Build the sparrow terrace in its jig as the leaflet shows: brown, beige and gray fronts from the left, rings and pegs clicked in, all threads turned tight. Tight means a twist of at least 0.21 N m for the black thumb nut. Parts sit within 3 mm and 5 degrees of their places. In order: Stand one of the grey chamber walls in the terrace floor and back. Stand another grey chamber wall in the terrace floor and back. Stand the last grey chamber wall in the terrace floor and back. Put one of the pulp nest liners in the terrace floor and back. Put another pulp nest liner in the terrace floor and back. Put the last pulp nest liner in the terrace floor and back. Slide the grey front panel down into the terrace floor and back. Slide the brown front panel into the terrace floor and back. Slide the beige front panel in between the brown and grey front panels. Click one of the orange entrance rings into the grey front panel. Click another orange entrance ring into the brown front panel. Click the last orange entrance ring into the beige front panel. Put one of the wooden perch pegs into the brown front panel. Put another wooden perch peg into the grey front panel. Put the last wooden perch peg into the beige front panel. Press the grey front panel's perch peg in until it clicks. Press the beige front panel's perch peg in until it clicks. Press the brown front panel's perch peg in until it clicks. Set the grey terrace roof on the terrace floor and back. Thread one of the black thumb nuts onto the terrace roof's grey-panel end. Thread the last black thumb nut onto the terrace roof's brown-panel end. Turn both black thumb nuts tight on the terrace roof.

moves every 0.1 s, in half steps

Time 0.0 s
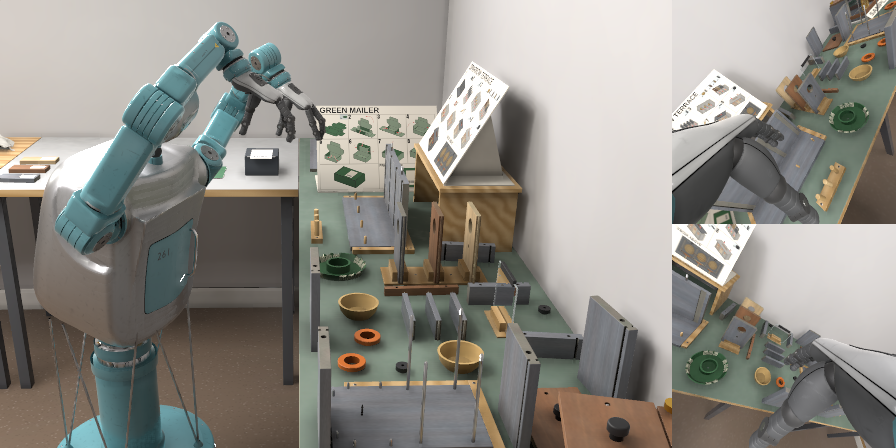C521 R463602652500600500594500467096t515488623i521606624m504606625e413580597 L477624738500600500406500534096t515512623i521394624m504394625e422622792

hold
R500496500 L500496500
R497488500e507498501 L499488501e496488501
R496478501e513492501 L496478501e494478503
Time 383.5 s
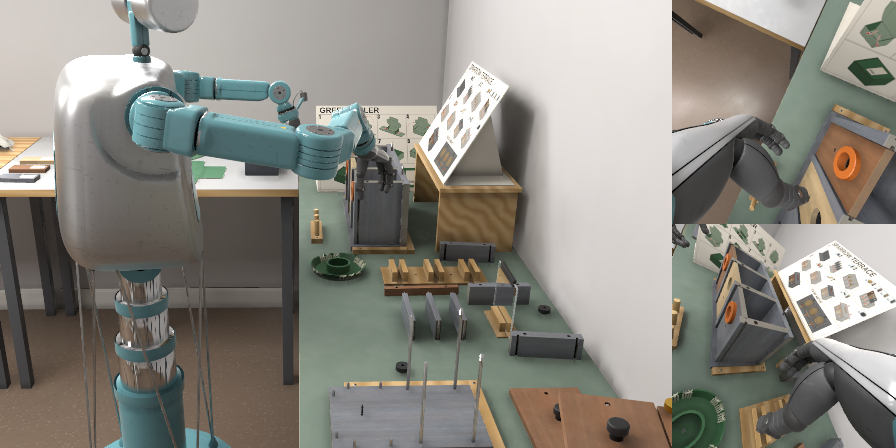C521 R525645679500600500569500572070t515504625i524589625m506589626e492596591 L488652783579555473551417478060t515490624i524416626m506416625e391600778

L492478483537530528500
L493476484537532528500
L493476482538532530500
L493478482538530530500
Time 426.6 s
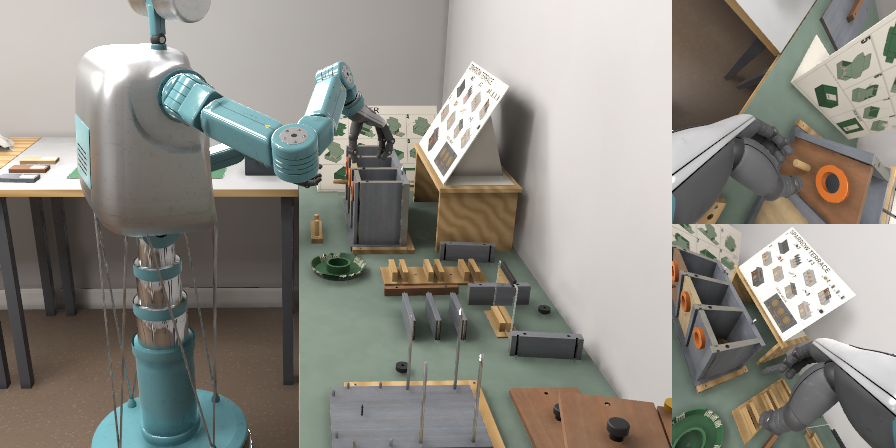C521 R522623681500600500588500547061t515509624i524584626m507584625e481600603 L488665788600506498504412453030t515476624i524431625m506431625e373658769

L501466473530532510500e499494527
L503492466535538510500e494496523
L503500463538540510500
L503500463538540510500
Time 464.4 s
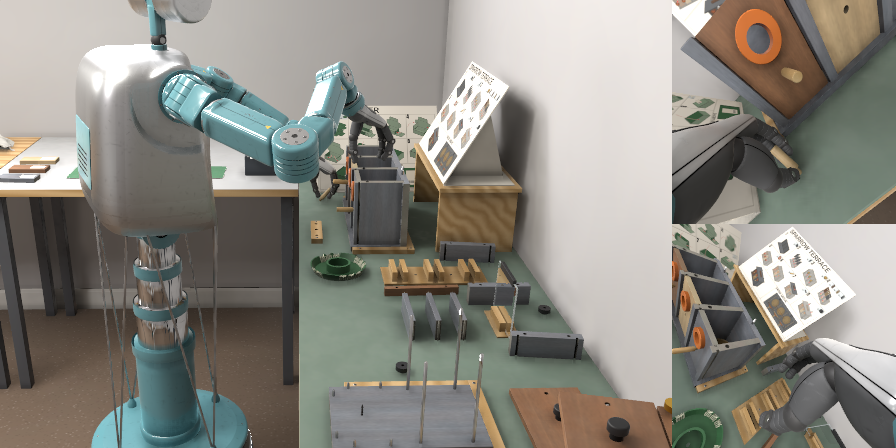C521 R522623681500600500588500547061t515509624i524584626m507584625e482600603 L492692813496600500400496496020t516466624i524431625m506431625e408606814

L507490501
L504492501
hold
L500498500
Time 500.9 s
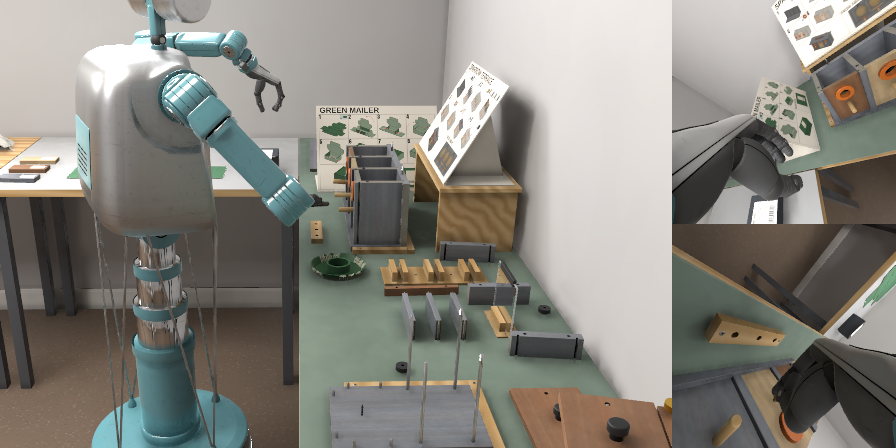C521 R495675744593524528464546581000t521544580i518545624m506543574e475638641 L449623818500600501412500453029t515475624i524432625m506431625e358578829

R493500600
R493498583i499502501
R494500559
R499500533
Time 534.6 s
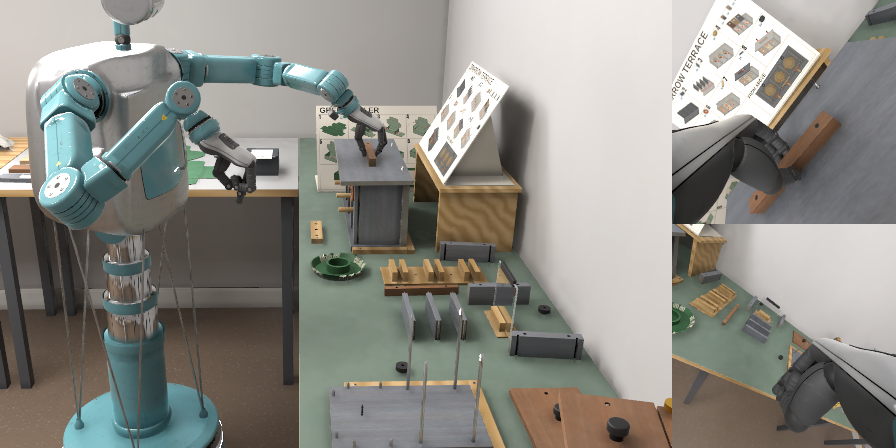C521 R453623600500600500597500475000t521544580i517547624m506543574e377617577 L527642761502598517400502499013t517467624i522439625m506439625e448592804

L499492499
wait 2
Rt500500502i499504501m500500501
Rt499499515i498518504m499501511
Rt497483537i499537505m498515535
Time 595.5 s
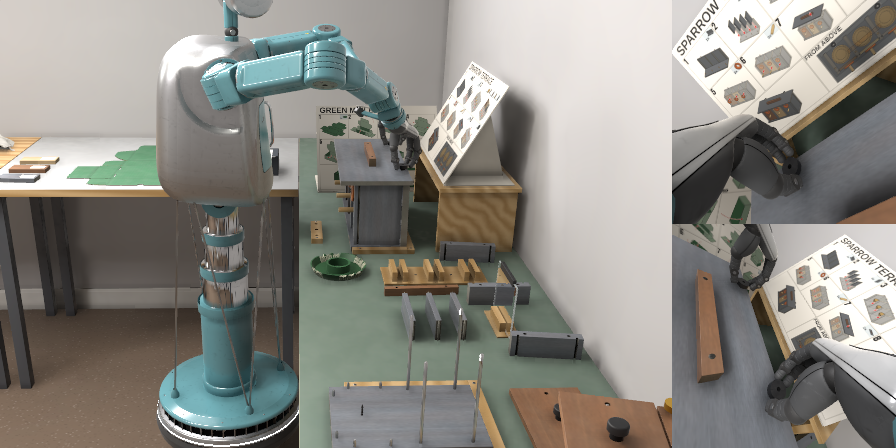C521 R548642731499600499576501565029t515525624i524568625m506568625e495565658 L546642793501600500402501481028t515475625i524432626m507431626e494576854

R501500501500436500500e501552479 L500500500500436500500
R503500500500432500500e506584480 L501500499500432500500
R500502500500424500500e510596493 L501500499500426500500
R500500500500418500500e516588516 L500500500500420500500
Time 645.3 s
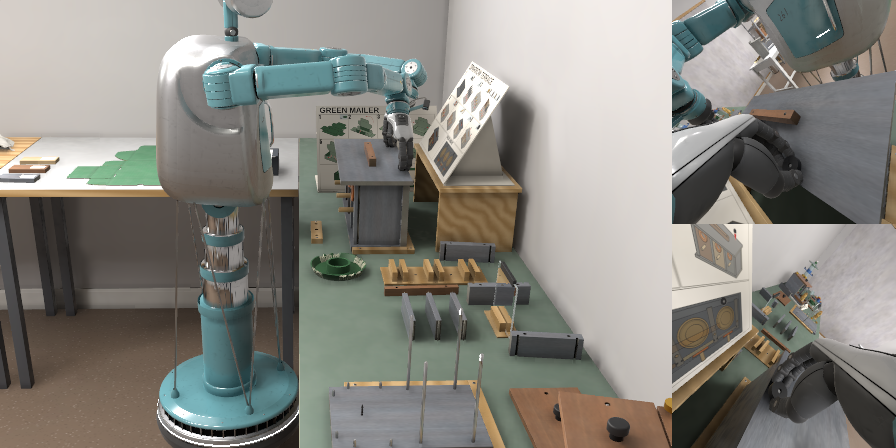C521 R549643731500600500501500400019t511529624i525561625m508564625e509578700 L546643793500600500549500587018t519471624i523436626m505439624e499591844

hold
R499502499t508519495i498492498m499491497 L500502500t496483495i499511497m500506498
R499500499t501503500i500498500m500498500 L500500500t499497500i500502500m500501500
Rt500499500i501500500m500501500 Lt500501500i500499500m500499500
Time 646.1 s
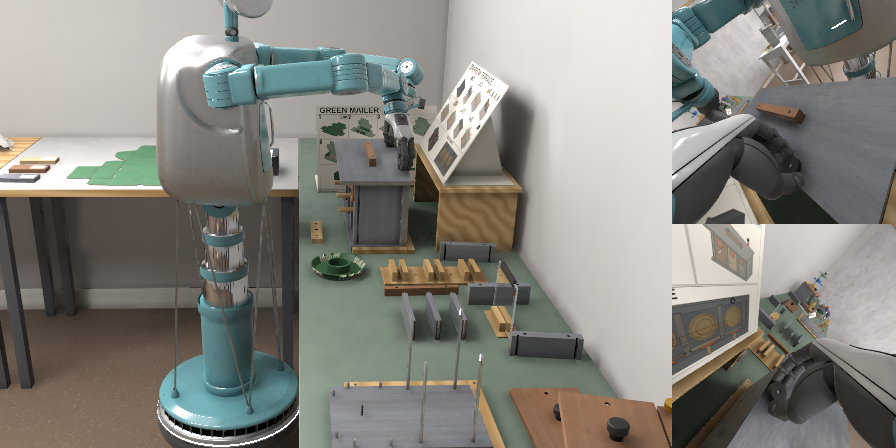C521 R548642731500600500517500401025t511525624i525564625m508567625e509577697 L546643793501600501534499594026t519474624i523432626m505435625e497591848

R500500500500436500500t500498499 L500500500500436500500t500501500i500498500m500497500e467492561
R500500500500440500500t501499500i500503500 L500500500500440500500m500499500
R500500500500452500500t502500501i499502501 L500498500499454499500t498500500m501499500
R500500500500472503500t503501501m499500500 L500500500497474500500i501500499
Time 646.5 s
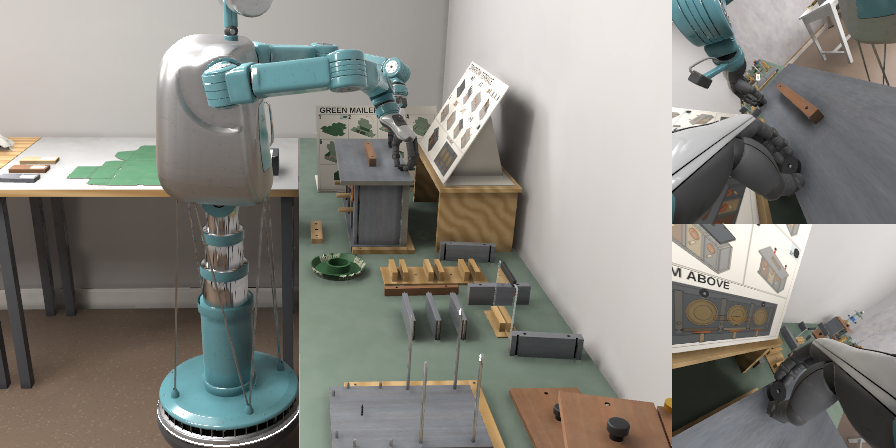C521 R548643731500600500552499414029t512524624i525568625m508568625e508573689 L546642793501600501499499600028t518475624i523431626m505433625e492590858

Rt503501500 Lt497500500
R500500500500500500500 Lm500499500
L500500500500500500500m500499501
Li500501500
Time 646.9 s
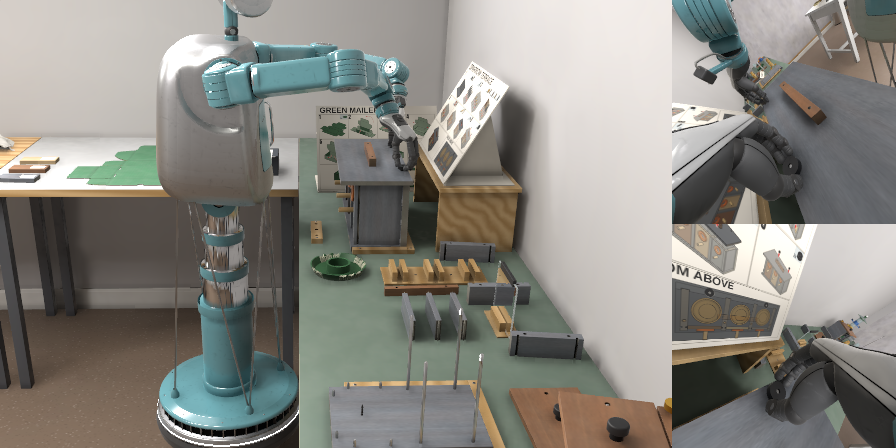C521 R548642731500600499555500417029t514525624i524568626m507568625e508573689 L546642793500600500494500600029t516475624i524431625m506432625e491590859

hold
Rt501505500i500495500m500495500 Lt500496500i500504500m500505500
Li500504500
Rt501500500i500494500m500495500 Lt500496500i500504500m500506500
Lt499500500i500499500m500501500
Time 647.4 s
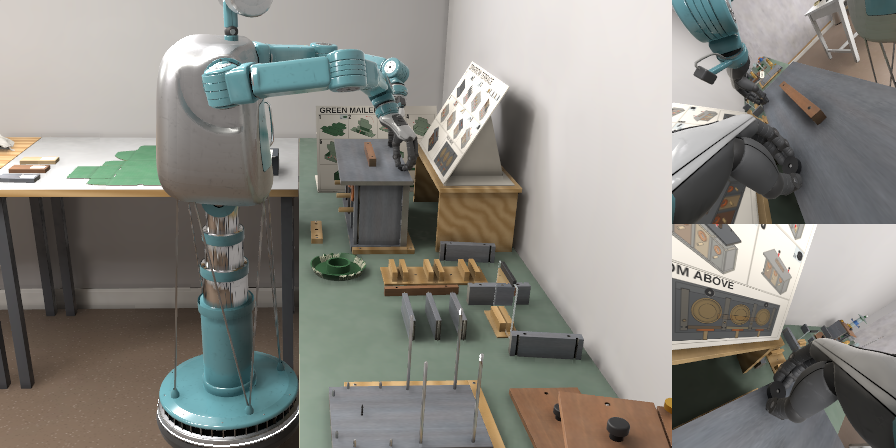C521 R548642731500600499555500416023t515526625i524564626m507565626e508573689 L546642793500600500494500600023t515473624i524434625m506435626e491590859

Rt501512497i499494498m500495498 Lt501490498i499505499m500505498
Rt502524493i498491497m499491496 L500502500t502478493i499510497m500510495
Rt503532489i498487495m499487494 Lt503470489i498514496m500514494
Lt503472489
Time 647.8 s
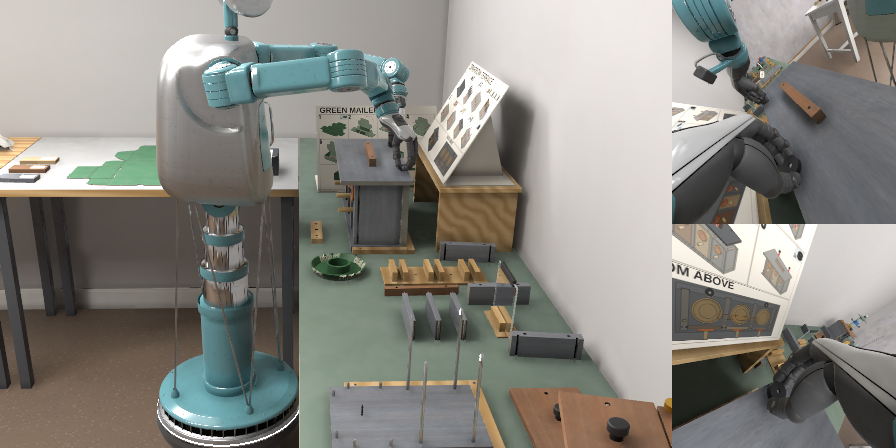C521 R548643731500600499555500417020t514528624i524563625m506563625e508573689 L546643793501600500494500600019t515471624i524435625m506437625e491590859

R501502499i497485495m499486494 Lt503472489i498515495m499514494
Ri497486495
Rt505530489 L499502499t504472489
hold
R500504497
L499504499
R501504499500504500500 L499504499501504501500
R500504500500512500500e500498508 L499504499500512500500
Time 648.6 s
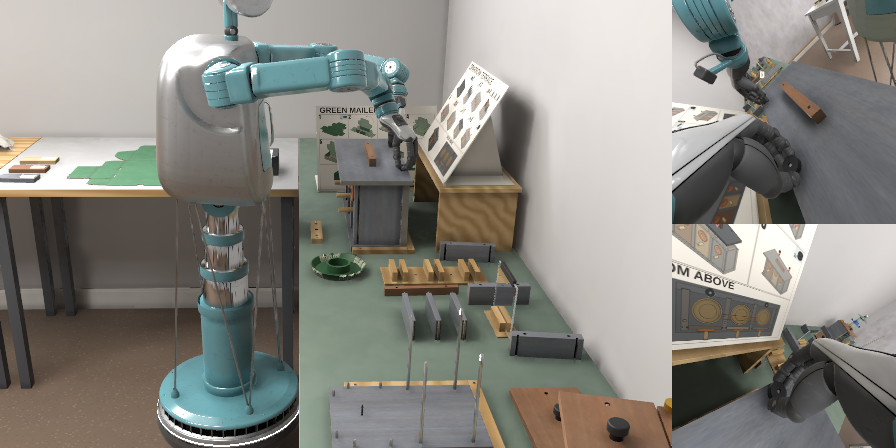C521 R548643731500600500554500416019t513528624i524562625m505563625e508573689 L546643793500600500495500600018t515470624i525436625m506438625e491590859

R499504499500520500500 L499504499500520500500
R500504497500526500500 L499504499501526501500
R500504497500530500500 L499504499501530501500
R500504500500532500500t508530489 L497504500500532500500m500511495
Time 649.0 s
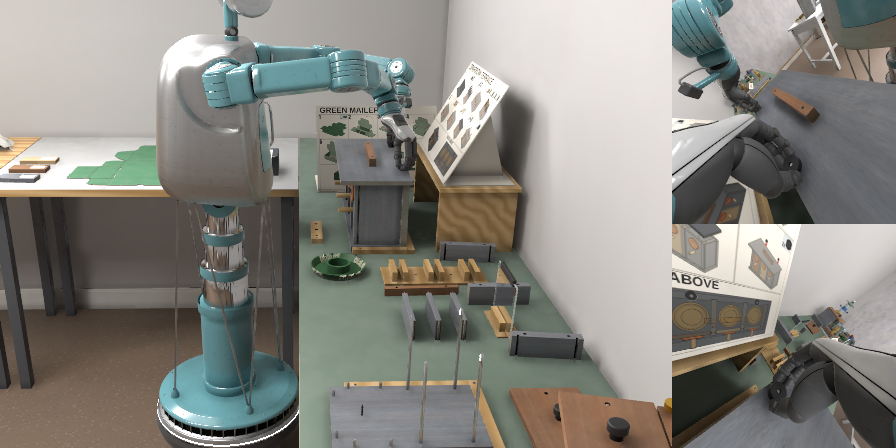C521 R548643731500600500540500408019t511528624i524562625m505562625e508574692 L546643793500600500512500599018t518470624i525435625m505439624e494591855

R500504500500532500500 L497504500500532500500e516498473
R500504500500532500500t510530488 L497504500501532501500
R499504499500532500500 L496504499503534500500
R499504499500532500500 L497504500501534501500t497473489i497516494
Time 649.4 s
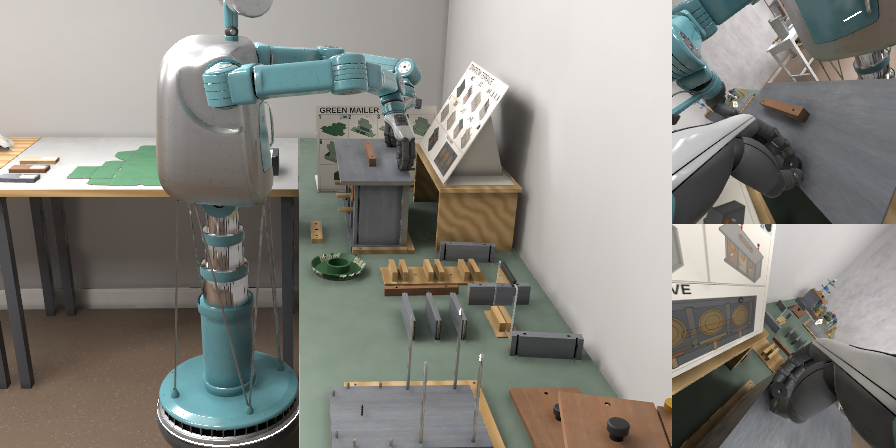C521 R549643731500600500518500402018t511529624i524561625m505563625e509576696 L546643793501600500534500594018t521470624i525435625m505439624e497591849

R499504499499530501500 L497504500500530500500
R499504499499526501500 L497502500500524500500
R499502499500518500500t513529489 L496502501501518501500t494473490i497516495
hold
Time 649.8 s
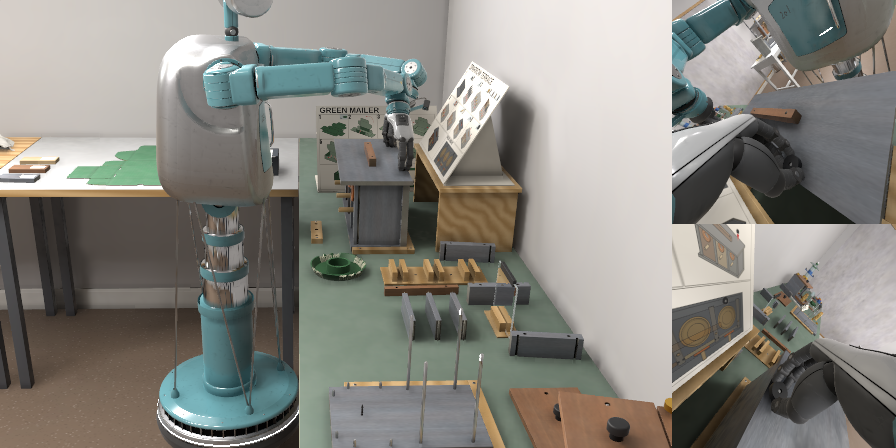C521 R549643731500600500501500400018t509530623i525561625m505563625e509578700 L546643792500600500549500587017t522470624i524435625m505440624e499591844

hold
Rt515529488i497487495m500485493 Lt492473489m501509496
hold
hold
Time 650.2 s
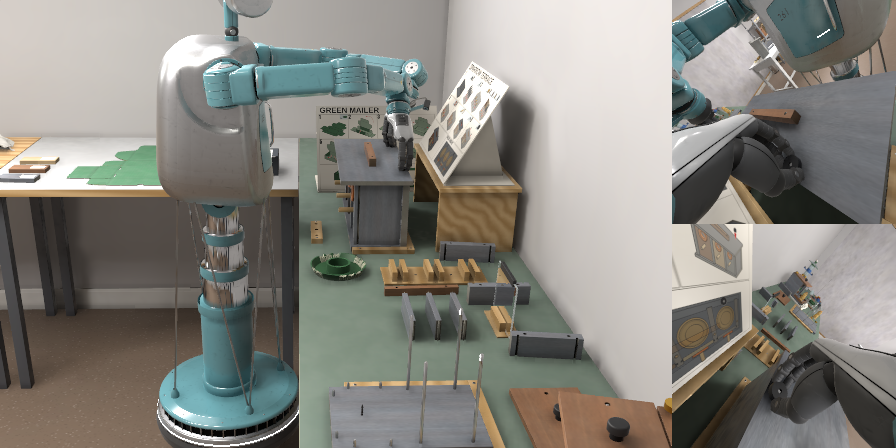C521 R549643731500600500501500400018t510529623i525560625m506563625e509579699 L546643792500600500549500587017t522470624i524435625m506440624e499591843

Rt508516496i498493498m500492497 Lt495486496i499508498m500505498
Rt499500500i499500500m499500500 Lt501500500i500500501m499501500
Rt499499500i500501500m499501500 Lt500501500i500499500m499500500
Rt500499500i500502500m499502500 L499504501501502499500t500501500i500498500m500499500
Rt501499500i500502500m500502500 Lt499501500m500498500
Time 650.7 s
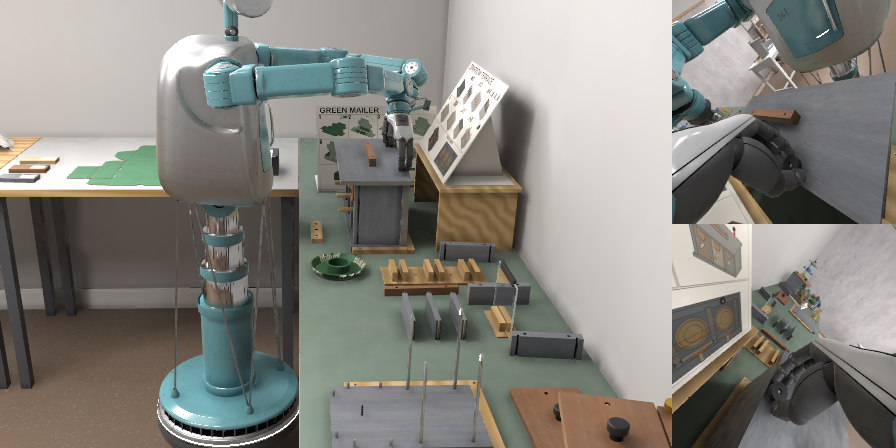C521 R549643731500600500500500400022t508527624i525562625m505565625e509579699 L546643792500600500550500587021t523472624i524434626m505439625e499591843

Rt501498500i500503500m500503500 Lt499502500i500497500m500497500
Rt503493500i500510500m501508500 Lt496509500i500492500m501488500
Rt505487500i499516500m501513500 L499500501t495514500i500487500m502481500
Rt505489500 Lt495511500i500491500
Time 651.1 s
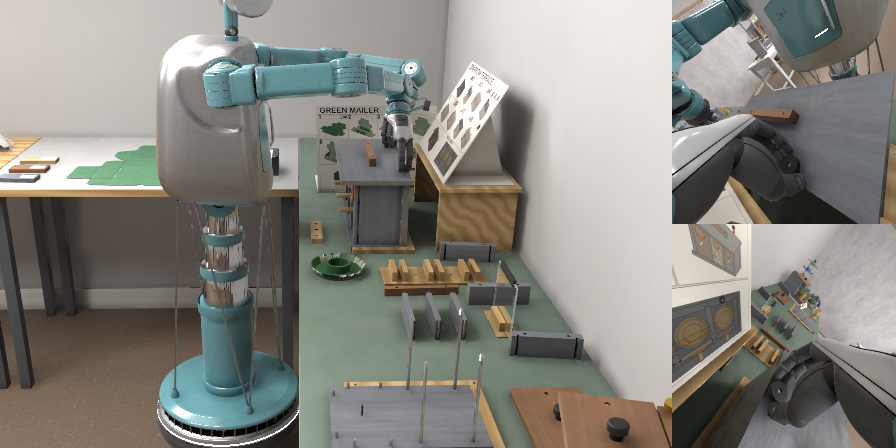C521 R548643731500600500500500400037t511520624i525572625m506573625e509579699 L546643793501600501550499586038t520479624i524426626m505427625e499591844

Rt503494500 Lt496506500m501493500
Ri500502500
hold
hold
Rt501500501
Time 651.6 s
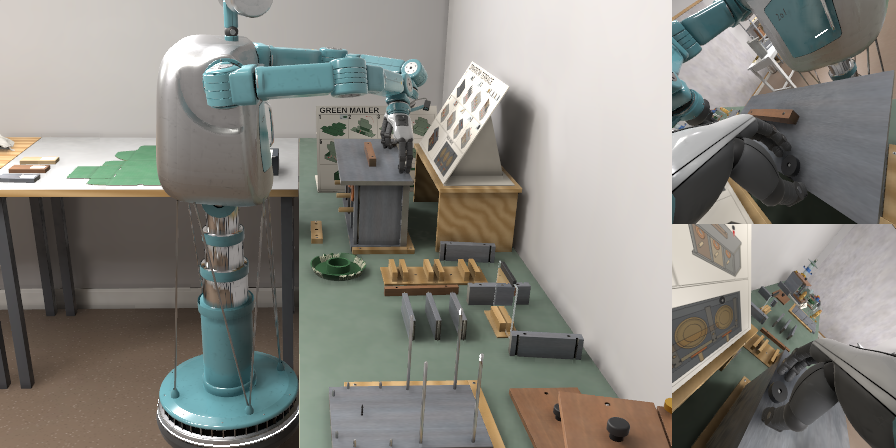C521 R548643731500600500500500400050t514514624i524579625m506579625e509579699 L546643793501600501550499586050t516485624i524421626m506420625e499591844

R500488500e499482504 L500486500
R500468500e496462504 L500460500
R493446501500496500500e493448499 L490438499500492500500
R480432500500488500500 L472428497500476500500
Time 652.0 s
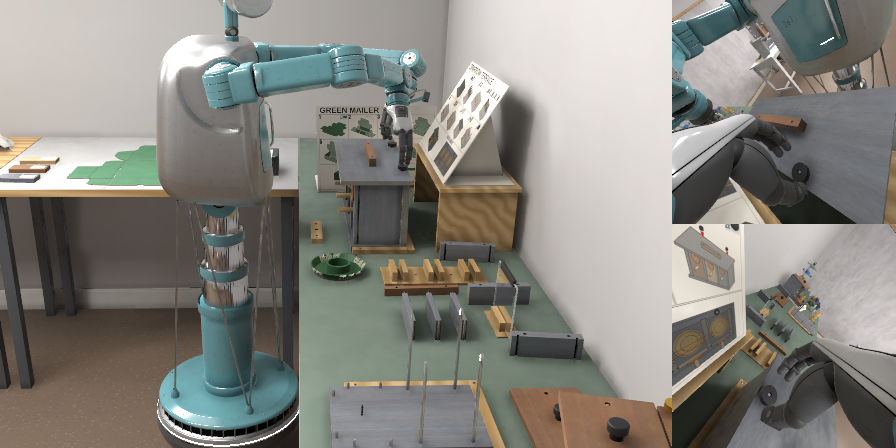C521 R548635731500600500502500400050t515514625i524579625m506579625e508572700 L544634792501600501546499589050t516485624i524421626m506420625e499588845

R462430499500476500500e483426472 L453430499500462500500e462464578
R441440497500464500500e477426458 L439446498499452501500e449468588
R428450496500456500500e475430458 L432458497499446501500
R426458497501456501500e468428462 L432464497499444501500
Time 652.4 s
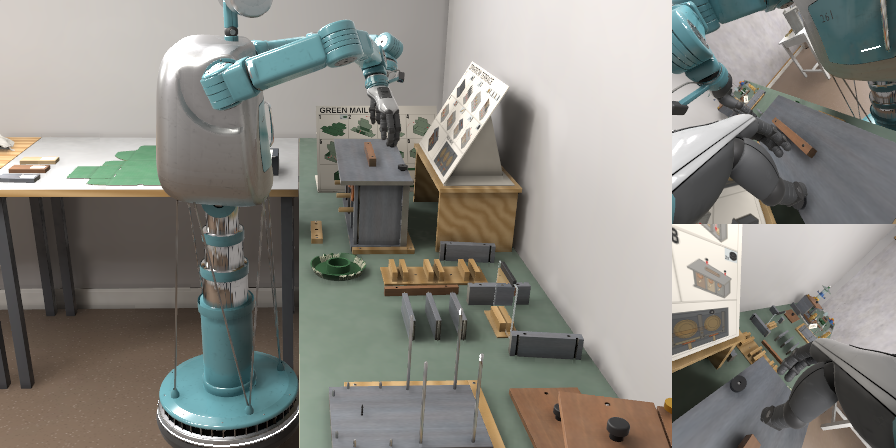C521 R535623731501600500529500404050t515514625i524579625m506579625e504558692 L532623792501600501513499599050t516485624i524421626m506420625e489581862

R438466497500462503500e465430476 L439468496497452500500
R451474499499470501500e470446484 L452476497497462500500
R470484499499480501500e482470487 L470486499499476501500
R487492499 L487494499
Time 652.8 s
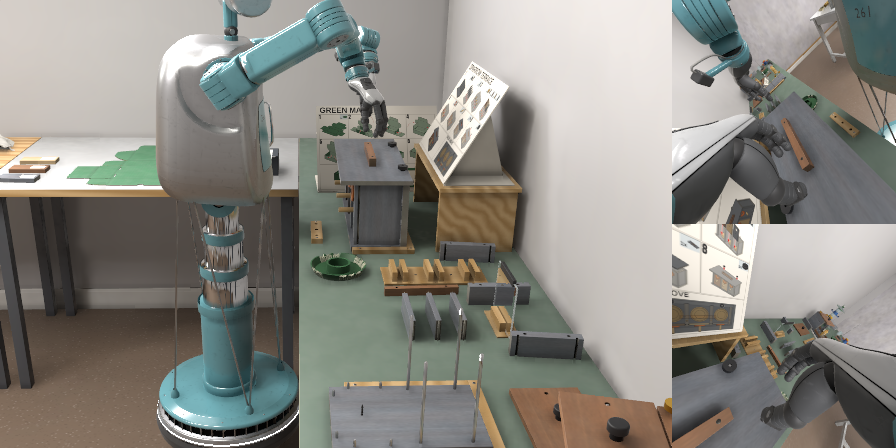C521 R526618730500600499547499412050t515514625i524579625m506579625e498546687 L523618792501600500489500599050t516485624i524421626m506420625e480577872

hold
hold
hold
hold
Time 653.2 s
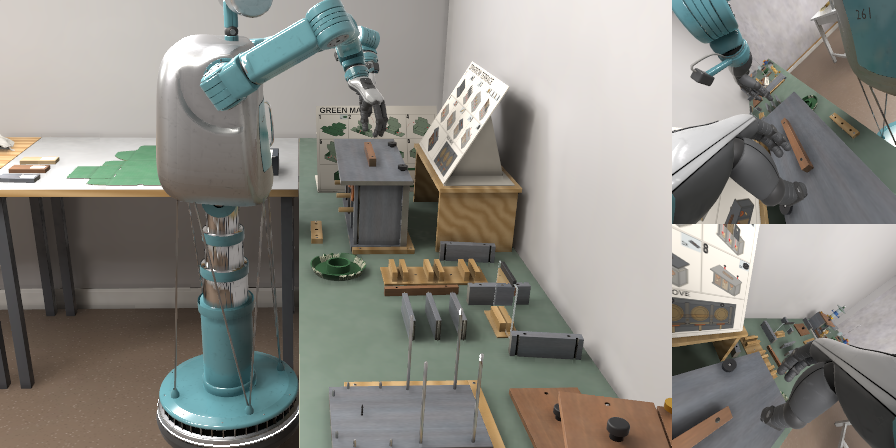C521 R526618730500600499547500412050t515514625i524579625m506579625e497546687 L523618792501600500489500599050t516485624i524421626m506420625e480577872

hold
hold
hold
hold
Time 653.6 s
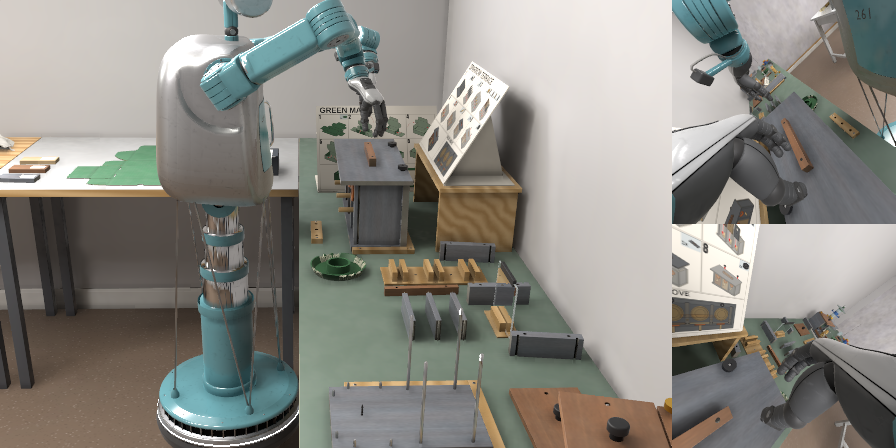C521 R526618730500600499547500412050t515514625i524579625m506579625e497546687 L523618792500600500489500599050t516485624i524421626m506420625e480577872

hold
hold
hold
hold
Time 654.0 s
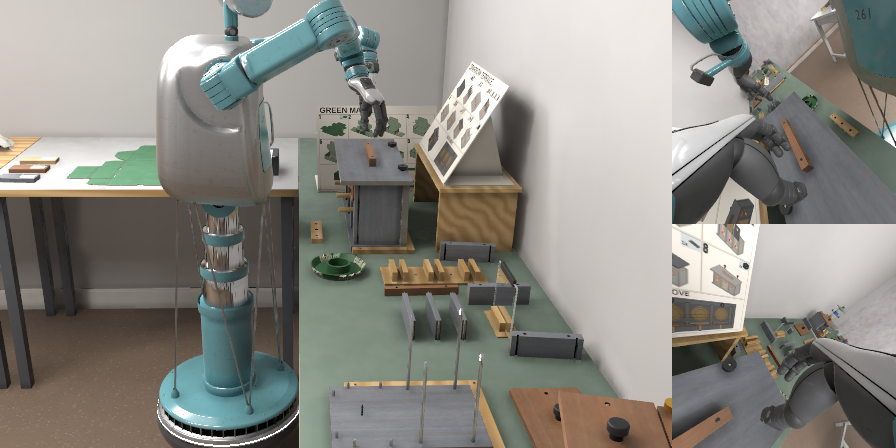C521 R526618730500600499547500412050t515514625i524579625m506579625e497546687 L523618791500600500489500599050t516485624i524421626m506420625e480577872

done
